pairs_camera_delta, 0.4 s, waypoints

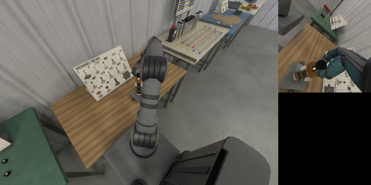R -4 -123 704, 0 60 80, -91 32 -24, 29, tips 13 17 104, 20 59 105, 5 58 105. Base. Camera 720, 0 -61 -80

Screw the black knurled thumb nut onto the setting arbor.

position x=+0 y=+3 z=+6 grip=-14 thumb thumb_x=+2 thumb_y=+17 thumb_z=-4 index index_x=-1 index_y=-9 index_z=-2 middle middle_x=+0 middle_y=-7 middle_z=-3 | base forward=-1 left=+0 turn_left=+0.0
